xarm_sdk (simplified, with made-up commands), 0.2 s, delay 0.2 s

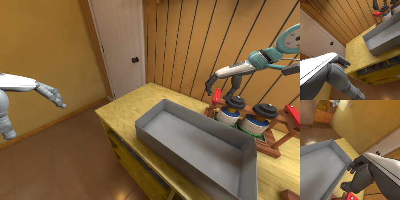R 487 -334 264, 1 -1 -100, 67 74 0, 40, tips 15 19 124, 21 74 126, 4 74 126. L 403 240 303, 1 0 -100, -89 45 -1, 94, tips 15 8 124, 21 -101 126, 4 -101 126. Base. Head -8 36. Camera 185 -12 484, 80 -11 -59, -14 -99 0
right.set_servo_cartesian([486.7, -333.7, 264.3, 179.8, 0.8, 138.0])
right.set_gripper_position(351)
right.move_thumb(15.2, 19.2, 124.5)
right.move_index(21.1, 74.0, 125.6)
right.move_middle(3.7, 73.8, 125.8)
left.set_servo_cartesian([402.6, 240.3, 303.0, -179.6, 0.2, -116.8])
left.set_gripper_position(830)
left.move_thumb(14.9, 7.7, 124.3)
left.move_index(21.3, -101.0, 125.8)
left.move_middle(3.8, -101.1, 125.7)
base.move(0.0, 0.0, 0.0)
head.move(-8.0, 35.9)

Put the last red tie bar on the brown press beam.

right.set_servo_cartesian([422.2, -265.8, 294.2, 179.6, 0.3, 138.1])
right.set_gripper_position(357)
right.move_thumb(15.3, 18.2, 124.5)
right.move_index(21.2, 74.0, 125.6)
right.move_middle(3.7, 73.9, 125.8)
left.set_servo_cartesian([402.4, 240.5, 302.8, -179.6, 0.2, -116.8])
left.set_gripper_position(832)
left.move_thumb(15.0, 7.7, 124.2)
left.move_index(21.2, -100.8, 125.8)
left.move_middle(3.9, -101.3, 125.7)
